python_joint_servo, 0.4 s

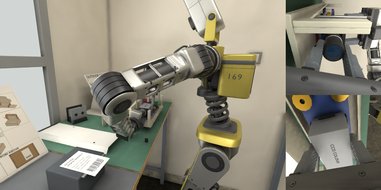R joints 85 23 -97 109 -92 69 161, 354 16 98, -6 25 -97, -97 -26 0, 56. L joints 61 65 -117 110 33 44 -88, 328 110 84, 25 -97 0, -21 -5 98, 35. Torso joints 460. Base. Camera -75 742 368, 52 -82 -23, -84 -53 2
right.servo_j([1.482, 0.397, -1.692, 1.897, -1.614, 1.207, 2.803])
right.gripper.move(0.056)
left.servo_j([1.065, 1.142, -2.039, 1.913, 0.577, 0.768, -1.543])
left.gripper.move(0.035)
torso.move(0.460)
base.move(0.000, 0.000, 0.000)

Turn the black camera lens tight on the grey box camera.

right.servo_j([1.480, 0.399, -1.693, 1.898, -1.616, 1.204, 2.802])
right.gripper.move(0.050)
left.servo_j([0.918, 1.163, -1.858, 1.910, 0.469, 0.734, -2.305])
left.gripper.move(0.031)
torso.move(0.461)
